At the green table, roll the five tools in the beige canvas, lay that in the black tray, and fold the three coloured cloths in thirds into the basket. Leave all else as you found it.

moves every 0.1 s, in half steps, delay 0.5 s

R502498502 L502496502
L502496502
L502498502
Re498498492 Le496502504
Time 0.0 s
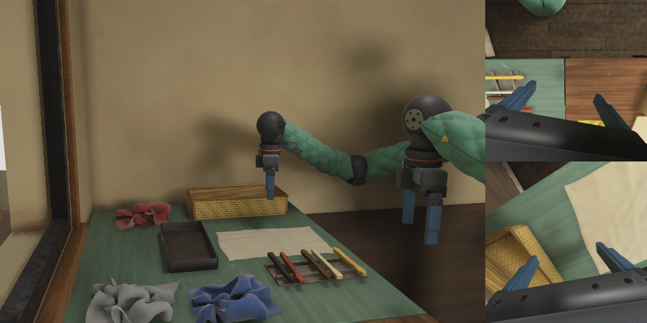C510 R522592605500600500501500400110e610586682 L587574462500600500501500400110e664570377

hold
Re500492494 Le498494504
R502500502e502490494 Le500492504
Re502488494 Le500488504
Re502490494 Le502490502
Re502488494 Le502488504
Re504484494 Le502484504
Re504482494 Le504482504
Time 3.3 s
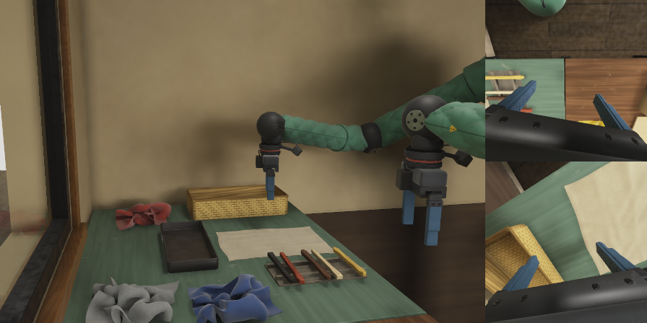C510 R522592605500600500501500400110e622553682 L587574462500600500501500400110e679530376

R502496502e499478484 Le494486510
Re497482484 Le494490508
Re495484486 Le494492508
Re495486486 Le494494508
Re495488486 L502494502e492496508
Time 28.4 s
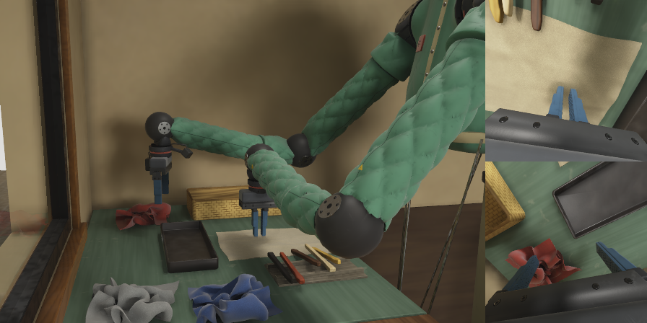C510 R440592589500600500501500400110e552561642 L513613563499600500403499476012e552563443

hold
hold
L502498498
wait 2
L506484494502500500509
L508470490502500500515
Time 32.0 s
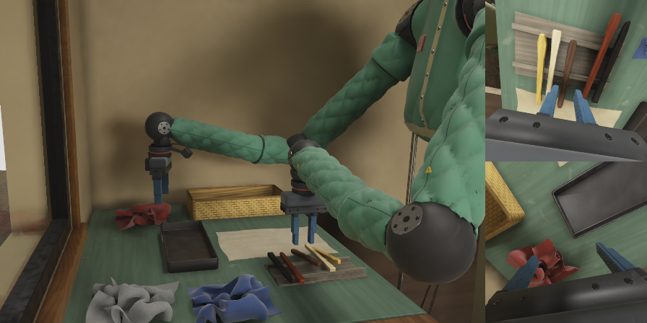C510 R440592589500600500501500400110e552561642 L540604527500600500403500476030e572556405

L504516504486498497500
L504516504486498497500
L504514504486498497500
L504514502490498498500
L504516498
L504518498
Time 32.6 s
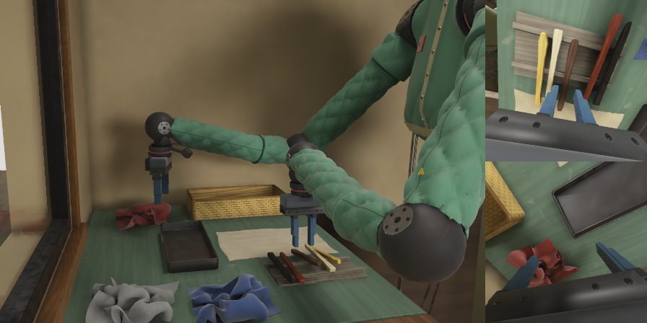C510 R440592589500600500501500400110e552561642 L540606528502600492403500474027e569558411

L502516498
L502514498
L502514496
hold
L502502500
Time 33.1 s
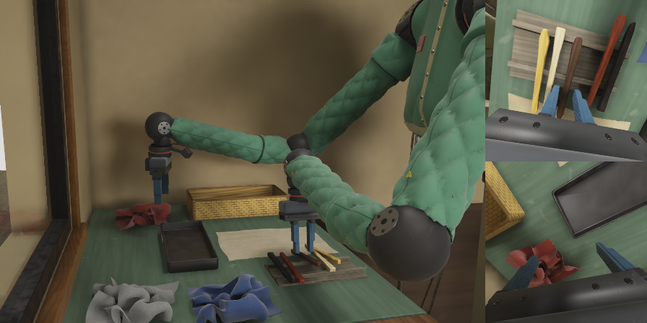C510 R440592589500600500501500400110e552561642 L541611528504599484404500473027e568560414

hold
L502498500500500500496
hold
L500498500500500500496
L500498500500500500496
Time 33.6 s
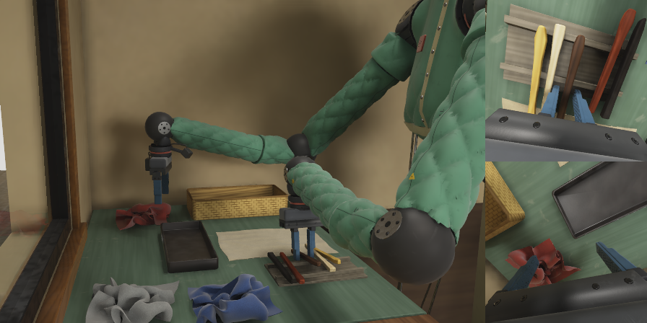C510 R440592589500600500501500400110e552561642 L541615527504599484404500473027e569561414

hold
L502496500500500500496
L502496500500500500496
L502498500
L502498500500500500496
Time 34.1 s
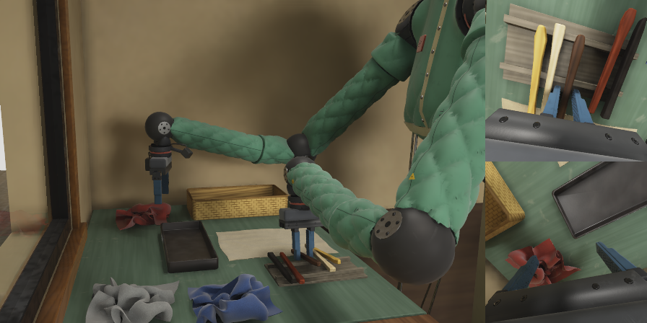C510 R440592589500600500501500400110e552561642 L541615527504599484404500473023e569561414

hold
hold
hold
L502498500500500500496
hold
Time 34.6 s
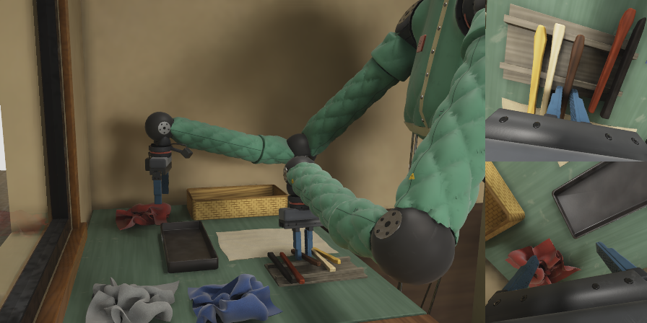C510 R440592589500600500501500400110e552561642 L541615527504599484404500473015e569561414

L502498500500500500505
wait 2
L502488500502500502500
L502476502
L500472504502500502500
L500474504502500502500
L500478506504500502500
L498482508504500502500
L491484514504500502500
L485486523506502502500e481494515
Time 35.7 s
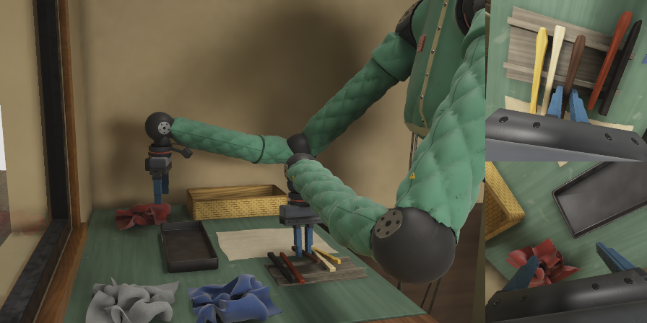C510 R440592589500600500501500400110e552561642 L541611528503599486404499473014e568560414

L475488533506502500500
L466490544506502502500
L458490552506500502500
L458490554508500502500
L456492554506502502500
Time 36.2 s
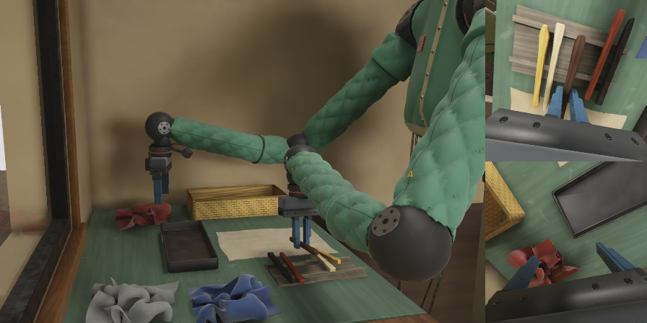C510 R440592589500600500501500400110e552561642 L539607531502599490404499473014e567559415

L460496550506502502500
L460498548
L460500544504500502500
L462502542504500502500
L460506542504500502500
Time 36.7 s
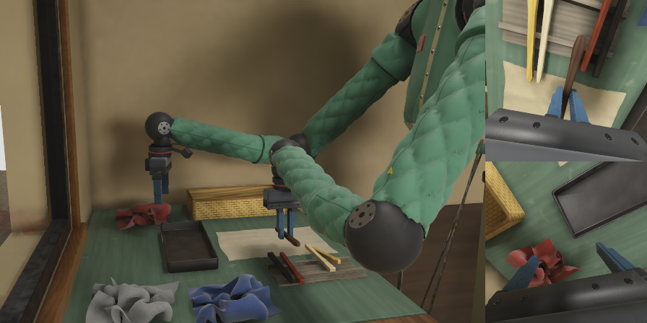C510 R440592589500600500501500400110e552561642 L528605544501600495403500474014e559560425

L462508542504502502500
L464510538
L473512529
L483512519
L491512512502500502500
